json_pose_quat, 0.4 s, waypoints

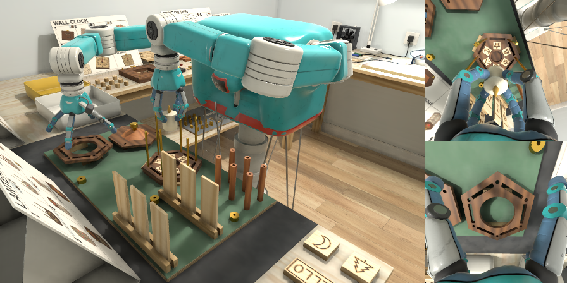R 531 -201 86, -1 0 -100, 72 -70 0, 126, tips 0 -94 109, 94 0 110, 0 94 110, -94 0 110. L 383 30 181, -1 1 -100, -95 -31 0, 33, tips 0 23 122, 24 0 123, 0 -23 122, -23 0 122. Base. Camera 836 662 524, -61 -63 -48, -73 68 2
{"right": {"position": [0.531, -0.201, 0.086], "rotation": [0.000, -0.922, -0.388, 0.006], "gripper": 0.126, "thumb": [0.000, -0.094, 0.109], "index": [0.094, 0.000, 0.110], "middle": [0.000, 0.094, 0.110], "ring": [-0.094, 0.000, 0.110]}, "left": {"position": [0.383, 0.030, 0.181], "rotation": [0.001, -0.809, 0.588, 0.004], "gripper": 0.033, "thumb": [0.000, 0.023, 0.122], "index": [0.024, 0.000, 0.123], "middle": [0.000, -0.023, 0.122], "ring": [-0.023, 0.000, 0.122]}, "base": [0.000, 0.000, 0.000]}

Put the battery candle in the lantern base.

{"right": {"position": [0.531, -0.200, 0.086], "index": [0.094, 0.000, 0.109], "middle": [0.000, 0.094, 0.109], "ring": [-0.094, 0.000, 0.109]}, "left": {"position": [0.382, 0.028, 0.086], "rotation": [0.002, -0.806, 0.592, 0.002], "gripper": 0.018, "thumb": [0.000, 0.007, 0.115], "index": [0.000, 0.000, 0.111], "middle": [0.001, 0.000, 0.111], "ring": [-0.001, 0.000, 0.111]}, "base": [0.000, 0.000, -0.001]}
